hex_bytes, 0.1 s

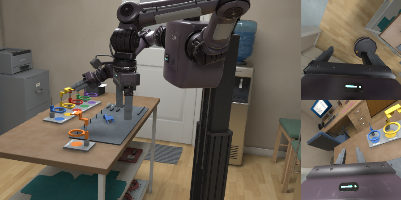R -361 427 1620, -87 50 3, 31 48 82, 31. L -66 309 944, 0 100 0, -29 0 96, 110. Base. Camera 661, 1 28 96, 100 -5 0

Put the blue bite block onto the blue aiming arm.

8268CF7B87248557FEB807FC8017FE800800800000800800800
